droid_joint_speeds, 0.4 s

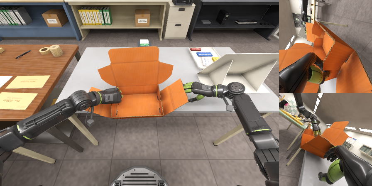R joints 25 41 -13 75 111 -76 -80, 492 -250 851, 16 53 -83, 24 80 55, 50, tips 15 15 124, 21 79 125, 4 79 125, -12 80 121, -28 82 109. L joints 36 50 -55 113 48 -37 -47, 500 127 845, 71 1 -71, -4 100 -2, 0, tips 17 -39 124, 21 -51 126, 6 -51 126, -12 -44 119, -28 -49 110. Torso joints 400. Base. Head 0 50. Camera 95 -2 1364, 64 0 -77, 0 -100 0

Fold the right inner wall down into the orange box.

[0.46, -0.25, -0.28, -0.18, -0.06, -0.39, 0.01, 0.48, 0.000, 0.000, 0.000, 0.000, 0.000, 0.000, 0.000, 0.000, 0.000, 0.000, 0.000, 0.000, 0.000, 0.000, 0.000, 0.00, 0.00, 0.00, 0.00, 0.00, 0.00, 0.00, 1.00, 0.000, 0.000, 0.000, 0.000, 0.000, 0.000, 0.000, 0.000, 0.000, 0.000, 0.000, 0.000, 0.000, 0.000, 0.000, 0.000, 0.000, 0.000, 0.000, 0.00, 0.00]
